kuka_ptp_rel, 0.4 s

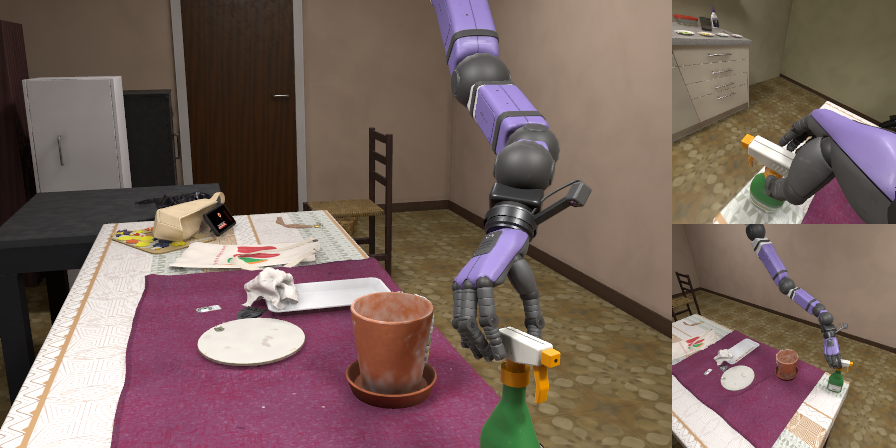R joints -44 36 43 29 -36 47, 565 414 211, 15 41 -90, 94 -34 0, 46, tips 15 17 122, 21 78 123, 4 78 123, -12 78 120, -27 80 107. Torso joints 484. Base. Camera 1233 679 536, -76 -60 -25, -62 79 -1

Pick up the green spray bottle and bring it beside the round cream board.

GRIP(36.3)
SET_thumb({thumb_x -0.7, thumb_y 5.1, thumb_z -0.2})
SET_index({index_x 0.0, index_y -6.4, index_z 0.0})
SET_middle({middle_x 0.1, middle_y -5.6, middle_z 0.0})
SET_ring({ring_x 0.0, ring_y -6.6, ring_z 0.1})
SET_little({little_x 0.0, little_y -7.2, little_z 0.6})
